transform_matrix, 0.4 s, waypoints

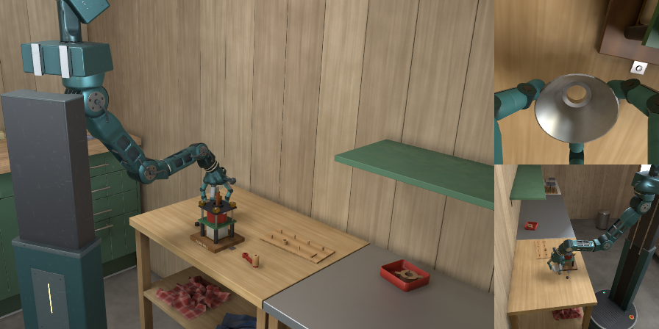R 549 -241 934, 0 0 -100, -67 74 0, 76, tips 0 -47 152, 39 22 152, -40 23 152. Base. Camera -1236 -938 1766, 90 28 -33, 31 -95 2
matrix: -0.741 -0.671 -0.005 0.549 -0.671 0.741 -0.004 -0.241 0.006 0.000 -1.000 0.934; gripper: 0.076; thumb: 0.000 -0.047 0.152; index: 0.039 0.022 0.152; middle: -0.040 0.023 0.152
base: 0.000 0.000 0.000

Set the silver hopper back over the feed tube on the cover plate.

matrix: -0.849 -0.528 -0.003 0.487 -0.528 0.849 0.000 -0.259 0.002 0.002 -1.000 1.081; gripper: 0.061; thumb: 0.000 -0.042 0.151; index: 0.030 0.018 0.151; middle: -0.031 0.018 0.151
